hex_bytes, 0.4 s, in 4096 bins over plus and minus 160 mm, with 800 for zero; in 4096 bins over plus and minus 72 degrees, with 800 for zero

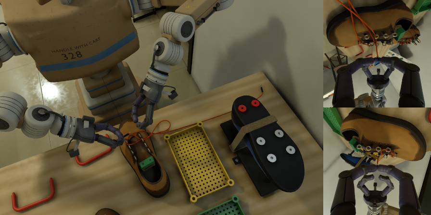R -153 656 257, 79 62 5, -43 49 76, 0, tips 0 -8 130, 0 8 132. L -112 641 290, -43 63 -64, 44 -47 -76, 13, tips 0 15 130, 0 -15 131. Base. Camera 794, -5 88 48, 100 5 0

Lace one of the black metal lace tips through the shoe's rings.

7FB8097CF8007F67FAFFF8008008008008008006D38088487E085681BE4A800800800800800800800800800
